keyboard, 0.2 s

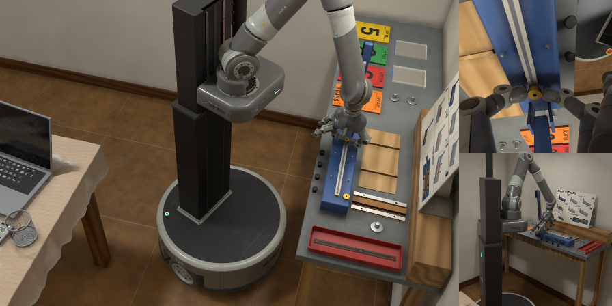R 450 1423 1369, 8 99 15, -87 0 49, 20, tips 0 -24 158, 30 113 166, 0 19 160, -30 112 167. Base. Camera 1495, 2 74 67, 100 -2 0

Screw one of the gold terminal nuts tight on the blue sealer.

> a1 q25
